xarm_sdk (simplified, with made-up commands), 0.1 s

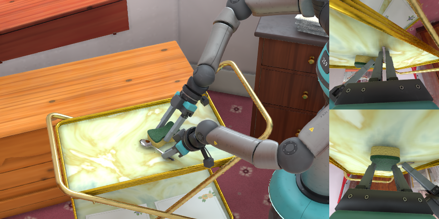R 540 -92 632, 62 26 -74, -37 93 2, 45. L 539 -8 623, 46 -45 -76, 70 72 0, 7. Camera 656 1168 1847, -7 -75 -66, -99 13 -3
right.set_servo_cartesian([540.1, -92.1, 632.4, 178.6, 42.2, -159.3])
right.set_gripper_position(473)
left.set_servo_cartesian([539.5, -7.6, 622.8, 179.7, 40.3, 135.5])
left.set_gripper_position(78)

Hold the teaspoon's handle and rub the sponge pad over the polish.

right.set_servo_cartesian([542.4, -97.2, 630.4, 178.6, 42.0, -159.3])
right.set_gripper_position(450)
left.set_servo_cartesian([539.6, -7.5, 622.8, 179.7, 40.3, 135.5])
left.set_gripper_position(0)
